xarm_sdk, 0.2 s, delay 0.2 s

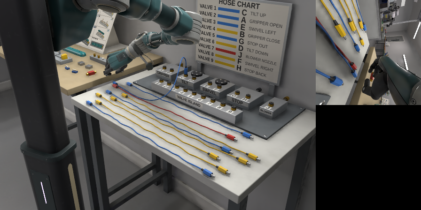R 477 145 53, 31 60 -74, -88 47 1, 10, tips 18 29 106, 18 65 108, 6 44 74, -10 40 66, -22 39 59. Base. Camera -656 -643 600, 79 39 -46, 43 -90 -2
arm.set_servo_cartesian([476.5, 145.2, 52.7, 179.4, 42.5, -118.7])
arm.set_gripper_position(88)
arm.move_thumb(17.6, 29.2, 106.1)
arm.move_index(17.7, 64.8, 107.6)
arm.move_middle(6.5, 43.5, 73.7)
arm.move_ring(-9.9, 40.0, 66.2)
arm.move_little(-21.6, 39.3, 59.3)
base.move(0.0, 0.0, 0.0)

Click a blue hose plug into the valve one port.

arm.set_servo_cartesian([485.0, 153.2, 17.1, 180.5, 41.8, -118.7])
arm.set_gripper_position(86)
arm.move_thumb(17.6, 29.4, 106.1)
arm.move_index(17.2, 64.6, 107.7)
arm.move_middle(6.4, 43.7, 73.7)
arm.move_ring(-10.0, 40.0, 66.0)
arm.move_little(-21.4, 39.3, 59.3)
base.move(-0.1, 0.1, 0.0)
